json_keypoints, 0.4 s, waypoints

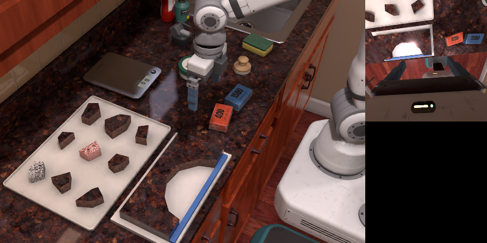R 401 163 253, 0 0 -100, 0 -100 0, 110. Camera 46 918 996, 34 -61 -71, -87 -50 2
{"arm": {"points": [400.3, 162.7, 373.0, 400.7, 227.7, 253.0, 400.7, 97.7, 253.0]}}

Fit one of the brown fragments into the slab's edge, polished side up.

{"arm": {"points": [419.2, 167.0, 371.7, 418.3, 232.0, 251.7, 419.8, 102.0, 251.7]}}
